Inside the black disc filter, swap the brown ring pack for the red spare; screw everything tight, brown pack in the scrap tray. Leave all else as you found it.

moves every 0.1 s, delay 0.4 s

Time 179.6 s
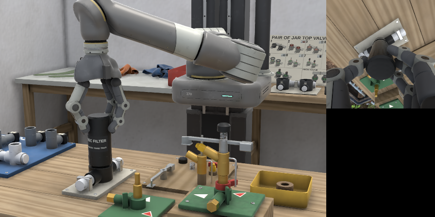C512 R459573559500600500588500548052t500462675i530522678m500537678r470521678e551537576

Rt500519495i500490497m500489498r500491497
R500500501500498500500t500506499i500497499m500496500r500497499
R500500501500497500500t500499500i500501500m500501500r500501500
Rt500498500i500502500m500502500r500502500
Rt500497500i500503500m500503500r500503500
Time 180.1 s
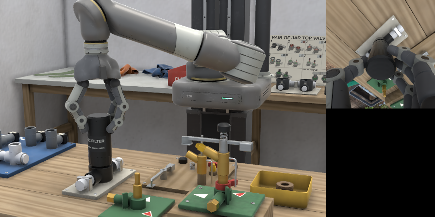C512 R459573559500600500593500538052t500462675i530522678m500537678r470521678e551537575

R500500500500498500500t500496500i500504500m500504500r500505500
R500500500500495500500t500491500i500519500m500509500r500515500
R500500500500486500500i500521500m500506500r500519500
R500500500500475500500t500497500i500515500m500502500r500517500
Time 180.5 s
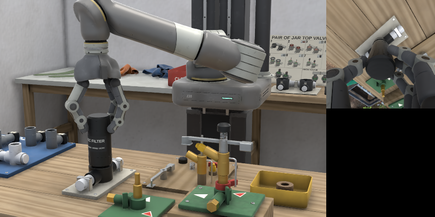C512 R459573559500600500592500540056t500460676i530523678m500539678r470522678e551537576

R500499500500462500500t500502500m500497500r500509500
R500499501500453500500i500501500r500503500
R500500500499450500500i500499500e506472504
R500500500500450500500
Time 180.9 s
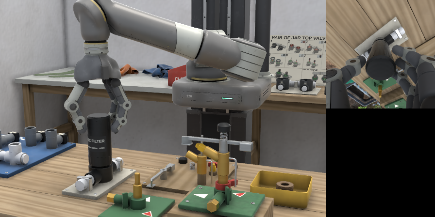C512 R459573560500600500589500546066t500455676i530533678m500544678r470531678e551535576

R500500500500449501500
R500499500500449501500
R500499501500450500500e502470508
R500499500500450500500
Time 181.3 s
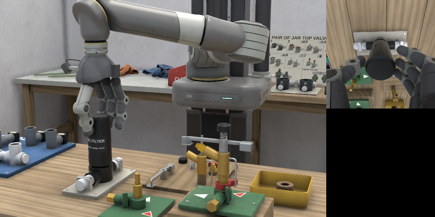C512 R459573559501600500538500593066t500454676i530543678m500543678r470543678e554523577

R500500500500449500500
R501500500500449500500e498469512
R500499500500450501500
R500499500500450501500
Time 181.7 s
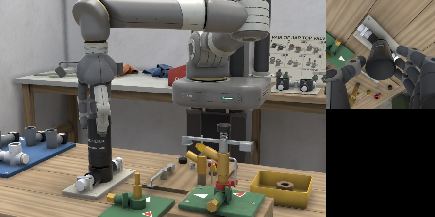C512 R459573560500600500462500592065t500455676i530542678m500543678r470543678e555509580

R500499500500449500500e492470515
R500500501500449500500
R500500500500449500500e489473516
R500499500500450500500
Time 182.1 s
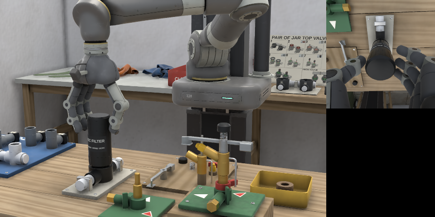C512 R459573559500600500408500538065t500455676i530542678m500543678r470543678e554495586

R500499500500450500500e486475517
R500500500500449500500
R500500501500449500500e485479517
R500499500500449500500
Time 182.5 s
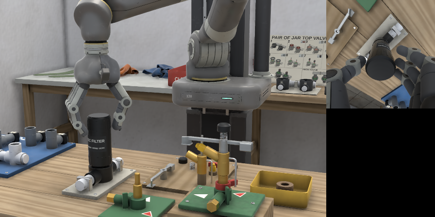C512 R459573559500600500408500462065t500455676i530542678m500543678r470543678e549482593

R500499500500450500500
R500500500500450500500e484484516
R500500501500449500500
R500500500500449500500e485488514
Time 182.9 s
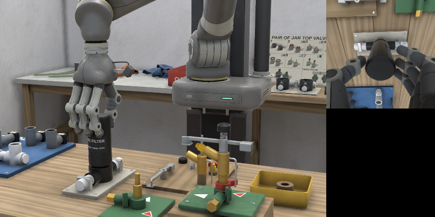C512 R459573559500600500453500412065t500455676i530542678m500543678r470543678e543471600

R500499500500450500500
R500500500500451500500
R500500500500457500500
R500499500500466500500e492496507
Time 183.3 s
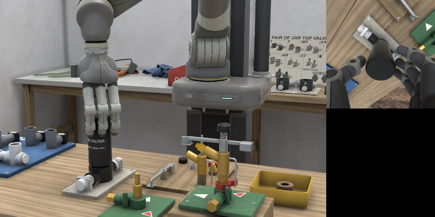C512 R459573560500600500538500407065t500455676i530542678m500543678r470543678e535463608

R500500500500480500500
hold
R500500500
hold
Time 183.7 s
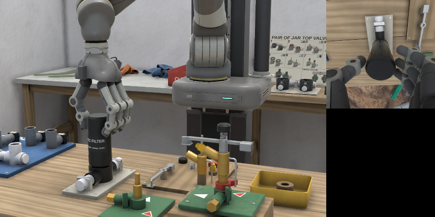C512 R459573560500600500587500450065t500455676i530542678m500543678r470543678e528459614

Rt500504500i500496500m500496500r500496500
R500500500500499500500t500505500i500495500m500495500r500495500
R500500500500498500500i500495500m500495500
R500500500500498500500t500505500i500495500m500495500r500495500
